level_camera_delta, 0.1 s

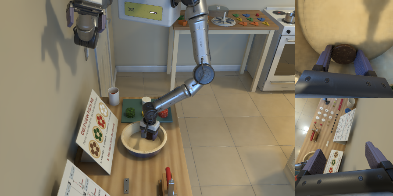R -199 317 828, 4 70 -71, -85 -35 -40, 94. L 22 1019 1021, 0 100 0, -88 0 47, 55. Base. Camera 1044, 1 60 80, 100 -1 0

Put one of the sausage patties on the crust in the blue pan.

R500500500 L500500500500500500506 B500500500
